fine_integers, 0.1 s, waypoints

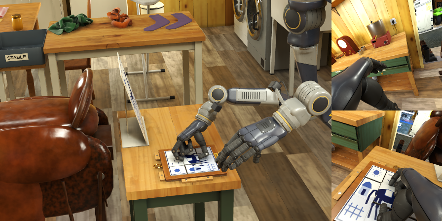R 464 -248 12, 10 43 -90, 97 -24 0, 29, tips 16 17 107, 16 78 108, 7 45 63, -10 43 56, -22 42 51. L 511 150 235, 30 -26 -92, -95 -13 -28, 96, tips 15 12 123, 21 -106 124, 4 -106 125, -13 -107 122, -28 -104 102. Base. Camera 1104 1203 931, -33 -85 -42, -93 38 -4
46387,-24805,1156,-22149,-17327,-5122,2934,1640,1715,10733,1602,7786,10807,655,4512,6291,-1002,4272,5600,-2246,4206,5067,51136,14953,23493,-22625,20655,-6352,9600,1505,1196,12310,2111,-10564,12424,399,-10617,12530,-1255,-10691,12154,-2815,-10436,10223,0,0,0

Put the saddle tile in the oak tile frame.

46400,-24777,1095,-22168,-17323,-5126,1417,1540,1915,10733,1602,7586,10806,658,4434,6357,-1049,4216,5647,-2219,4207,5057,51136,14929,23500,-22619,20649,-6366,9600,1501,1195,12310,2112,-10563,12425,399,-10616,12531,-1257,-10692,12153,-2816,-10435,10223,-12,7,2
